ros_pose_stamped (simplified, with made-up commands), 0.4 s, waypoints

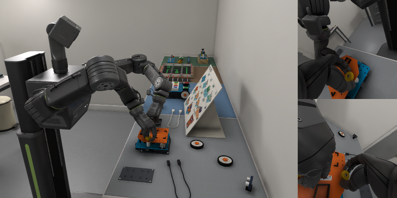R 450 -51 75, 0 1 -100, 86 -51 0, 26, tips 12 21 104, 21 59 105, 6 59 105, -8 33 49, -18 34 44. L 448 54 76, -1 0 -100, 34 94 0, 27, tips 13 -20 104, 20 -59 105, 5 -59 105, -8 -33 50, -18 -33 45. Base. Camera 606 -979 645, -15 91 -38, 99 16 -1
right_pose: {position: {x: 0.4495, y: -0.0512, z: 0.0748}, orientation: {x: -0.869, y: -0.494, z: -0.001, w: 0.003}}
right_gripper: {position: 0.0262}
right_thumb: {thumb_x: 0.0121, thumb_y: 0.0205, thumb_z: 0.1043}
right_index: {index_x: 0.0206, index_y: 0.0594, index_z: 0.1051}
right_middle: {middle_x: 0.0056, middle_y: 0.0592, middle_z: 0.1051}
right_ring: {ring_x: -0.0082, ring_y: 0.0333, ring_z: 0.0494}
right_little: {little_x: -0.0184, little_y: 0.0335, little_z: 0.0440}
left_pose: {position: {x: 0.4481, y: 0.0538, z: 0.0758}, orientation: {x: -0.173, y: -0.985, z: 0.001, w: 0.002}}
left_gripper: {position: 0.0268}
left_thumb: {thumb_x: 0.0130, thumb_y: -0.0196, thumb_z: 0.1042}
left_index: {index_x: 0.0198, index_y: -0.0588, index_z: 0.1047}
left_middle: {middle_x: 0.0049, middle_y: -0.0592, middle_z: 0.1051}
left_ring: {ring_x: -0.0076, ring_y: -0.0334, ring_z: 0.0505}
left_little: {little_x: -0.0182, little_y: -0.0330, little_z: 0.0450}
base: {forward: 0.0000, left: 0.0000, turn_left: 0.000}

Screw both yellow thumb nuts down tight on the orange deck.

right_pose: {position: {x: 0.4492, y: -0.0511, z: 0.0753}, orientation: {x: -0.869, y: -0.494, z: -0.001, w: 0.003}}
right_gripper: {position: 0.0291}
right_thumb: {thumb_x: 0.0121, thumb_y: 0.0186, thumb_z: 0.1043}
right_index: {index_x: 0.0196, index_y: 0.0604, index_z: 0.1051}
right_middle: {middle_x: 0.0056, middle_y: 0.0602, middle_z: 0.1050}
right_ring: {ring_x: -0.0082, ring_y: 0.0345, ring_z: 0.0544}
right_little: {little_x: -0.0174, little_y: 0.0335, little_z: 0.0470}
left_pose: {position: {x: 0.4490, y: 0.0520, z: 0.0752}, orientation: {x: -0.172, y: -0.985, z: 0.001, w: 0.002}}
left_gripper: {position: 0.0280}
left_thumb: {thumb_x: 0.0131, thumb_y: -0.0188, thumb_z: 0.1042}
left_index: {index_x: 0.0199, index_y: -0.0593, index_z: 0.1047}
left_middle: {middle_x: 0.0049, middle_y: -0.0593, middle_z: 0.1050}
left_ring: {ring_x: -0.0081, ring_y: -0.0344, ring_z: 0.0545}
left_little: {little_x: -0.0181, little_y: -0.0332, little_z: 0.0476}
base: {forward: -0.0002, left: 0.0003, turn_left: 0.000}
